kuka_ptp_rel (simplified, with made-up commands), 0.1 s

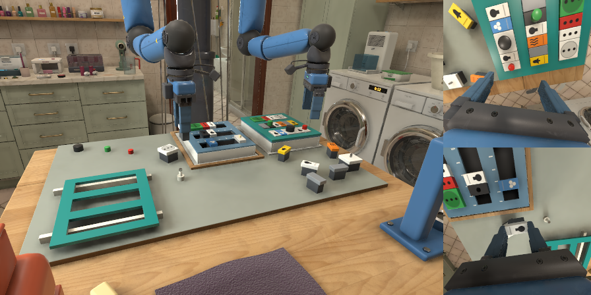R joints -23 5 97 0 -102 98, 440 -67 125, 0 0 -100, 97 25 0, 43. L joints 28 -11 114 0 -103 52, 330 350 123, 0 0 -100, -98 17 0, 94. Torso joints 830. Base. Camera 1164 -70 386, -90 14 -41, 14 99 2

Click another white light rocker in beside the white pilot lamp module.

R: PTP_REL {A1 -3.60, A2 1.09, A3 -1.33, A4 0.04, A5 0.11, A6 4.05}
R: GRIP(30.7)
L: PTP_REL {A1 0.05, A2 0.01, A3 -0.02, A4 0.01, A5 0.01, A6 -0.05}
